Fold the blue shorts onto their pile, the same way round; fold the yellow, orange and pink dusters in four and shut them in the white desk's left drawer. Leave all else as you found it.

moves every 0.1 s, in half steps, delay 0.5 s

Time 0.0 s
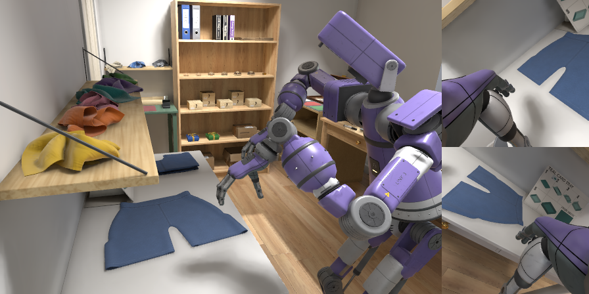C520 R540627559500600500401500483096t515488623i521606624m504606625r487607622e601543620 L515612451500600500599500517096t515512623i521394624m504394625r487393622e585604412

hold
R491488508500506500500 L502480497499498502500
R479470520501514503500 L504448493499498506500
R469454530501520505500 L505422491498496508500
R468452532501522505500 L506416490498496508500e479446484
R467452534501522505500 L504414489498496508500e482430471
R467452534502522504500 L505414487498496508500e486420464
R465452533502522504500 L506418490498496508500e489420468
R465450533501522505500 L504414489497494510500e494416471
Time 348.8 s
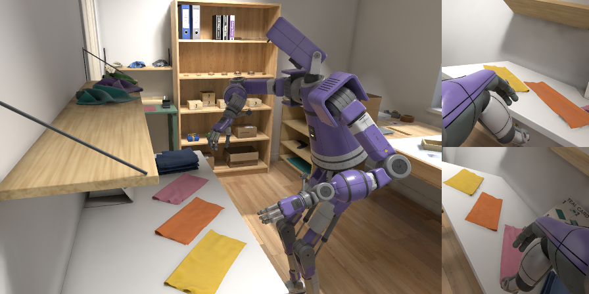C520 R500623590496600494433493426058t515510624i521583625m504583625r487584622e523568686 L542657502422554531548520585055t515489624i521419625m504418625r487418621e662619524

R493498500503484499500 L511538485513482505500
hold
R500500500
L500500500500500500500
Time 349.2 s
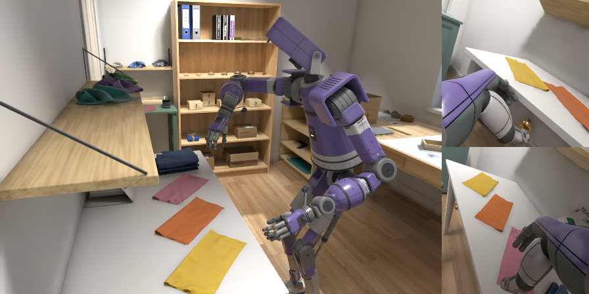C520 R497623591499600497446497416058t515510624i521583625m504583625r487584622e523565686 L545669497413544523529509595055t515489624i521419625m504418625r487418621e657628539

hold
hold
hold
hold
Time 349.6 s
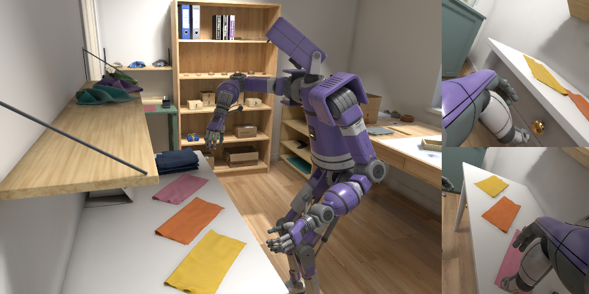C520 R496622591500600500456499410058t515510624i521583625m504583625r487584622e523564686 L547677494409538516517500599055t515489624i521419625m504418625r487418621e653631546

L499498497
hold
hold
hold
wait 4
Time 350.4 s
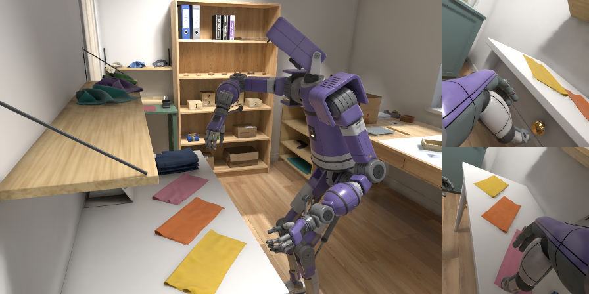C520 R496622591500600500456499410058t515510624i521583625m504583625r487584622e523564686 L547677493409538516517500599055t515489624i521419625m504418625r487418621e653631546

hold
Le502498492
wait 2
Le503496490
hold
Le505496487
hold
Le507494481
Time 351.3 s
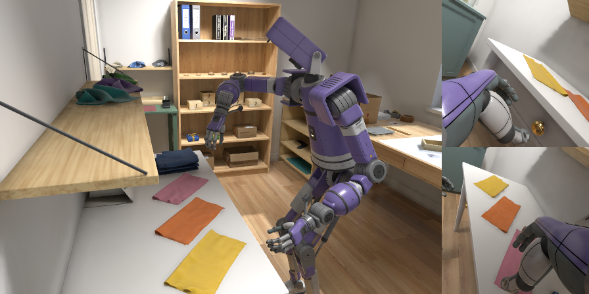C520 R496622591500600500456499410058t515510624i521583625m504583625r487584622e523564686 L547677493409537516517500599055t515489624i521419625m504418625r487418621e653631545

Le509490473
Le511486460
Le511480444
L497500501e510474432
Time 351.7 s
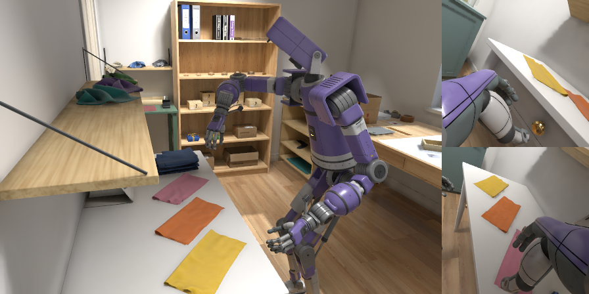C520 R496622591500600500456500410058t515510624i521583625m504583625r487584622e523564686 L547677493409538516517500599055t515489624i521419625m504418625r487418621e654630543

L486506504501496503500e494492459
L473514510501490505500e474516501
L464516514500486507500e462532529
L462516513499484506500e458532533
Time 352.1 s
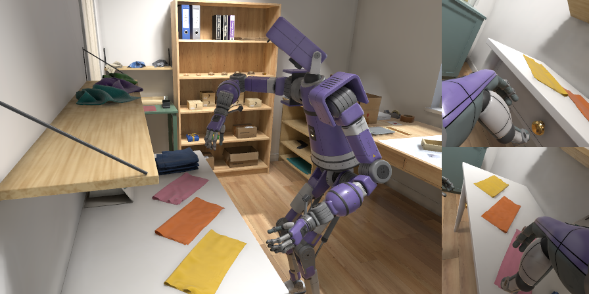C520 R496622591500600500456499410058t515510624i521583625m504583625r487584622e523564686 L547677493409538515517500599055t515489624i521419625m504418625r487418621e656629539

L463518511500484504500
L463518511501486505500
L465518512500486507500
L465516512500486507500e456520516
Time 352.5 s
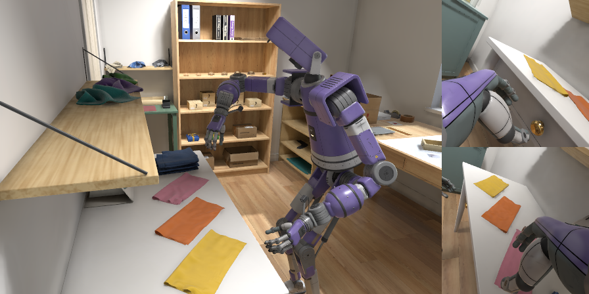C520 R496622591500600500456500410058t515510624i521583625m504583625r487584622e523564686 L543678494407535511512500599055t515489624i521419625m504418625r487418621e652629533

L476510509501490503500e470512508
hold
hold
hold
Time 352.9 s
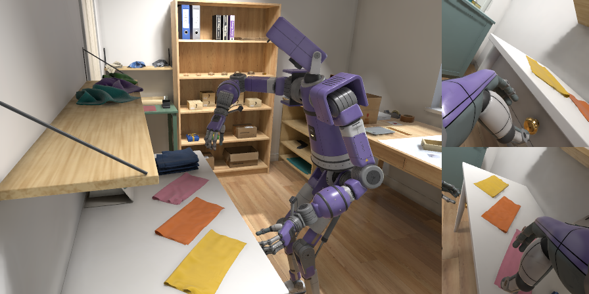C520 R496622591500600500456499410058t515510624i521583625m504583625r487584622e523564686 L537681496405532503503500600055t515489624i521419625m504418625r487418621e646634537

L498500499
L494502499
L489504498
L488504500
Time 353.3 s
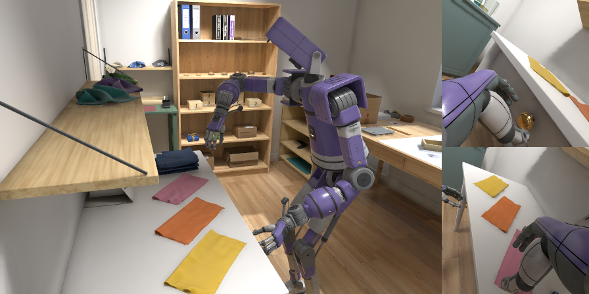C520 R496622591500600500456499410058t515510624i521583625m504583625r487584622e523564686 L532683498405529496496500600055t515489624i521419625m504418625r487418621e639636540

L488504500
L488504500
L488502500
L489502498
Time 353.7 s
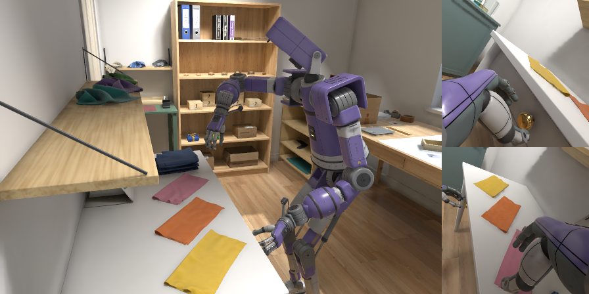C520 R496622591500600500456500410058t515510624i521583625m504583625r487584622e523564686 L531684497405529496496500600055t515489624i521419625m504418625r487418621e638636539

L489504498
L489504498
L488504500
L488504500
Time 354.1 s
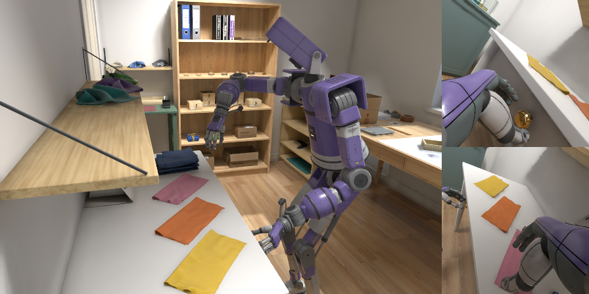C520 R496622591500600500456500410058t515510624i521583625m504583625r487584622e523564686 L529684497404529496496500600055t515489624i521419625m504418625r487418621e636637539

L488504500
L488504500
L487504499
L488504497
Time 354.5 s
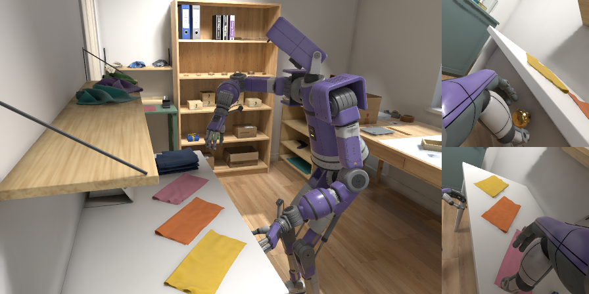C520 R496622591500600500456499410058t515510624i521583625m504583625r487584622e523564686 L526685497404529496496500600055t515489624i521419625m504418625r487418621e634638539

L491502499502500501500
hold
L497500501
hold
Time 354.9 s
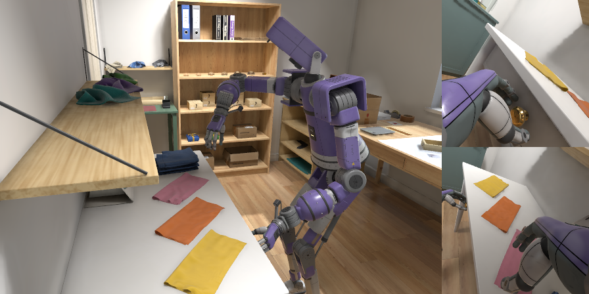C520 R496622591500600500456499410058t515510624i521583625m504583625r487584622e523564686 L524686497404529496496500600055t515489624i521419625m504418625r487418621e632638539

hold
Lt500495500i500505500m500505500r500505500
hold
Lt500495500i500505500m500505500r500505500
Lt500496500i500505500m500505500r500505500
Lt500496500m500505500r500505500
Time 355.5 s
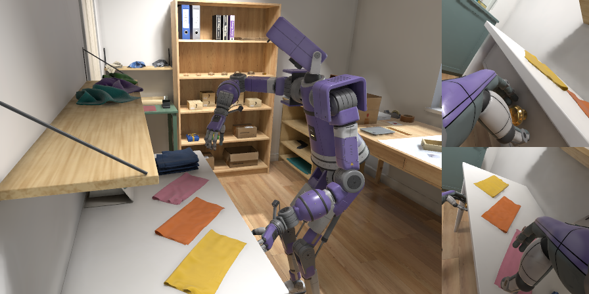C520 R496622591500600500456499410058t515510624i521583625m504583625r487584622e523564686 L523686497404529496496499600055t515489624i521419625m504418625r487418621e630639539

Lt500496500i500504500m500505500r500505500
Lt500496500i500504500m500505500r500505500
Lt500496500i500504500m500505500r500505500
Lt500496500i500504500m500505500r500505500
